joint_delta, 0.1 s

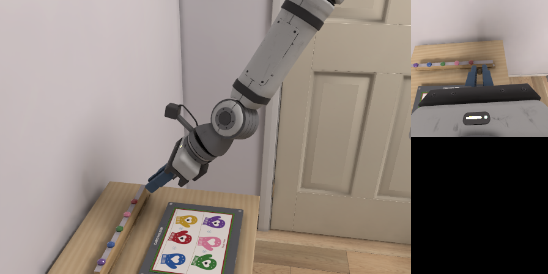R joints -13 53 95 53 -20 144, 779 98 69, 72 -12 -69, -17 -99 0, 12. Torso joints 536. Camera 683 790 548, -1 -88 -48, -100 2 -1

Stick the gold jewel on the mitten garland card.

R468483555481465550488
